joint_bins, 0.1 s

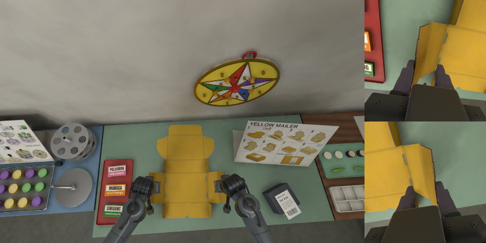R joints -28 11 -15 106 -9 -76 25, 231 -190 132, 0 0 -100, 3 -100 0, 42. L joints -26 10 -26 105 14 -76 15, 226 143 131, 1 0 -100, 1 -100 0, 42. Torso joints 704. Base. Head 0 69. Camera 216 0 1031, 36 0 -93, 0 -100 0

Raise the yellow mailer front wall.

125 131 126 135 121 125 121 128 122 142 115 138 140 140 134 125 128 128 128 128 128 128
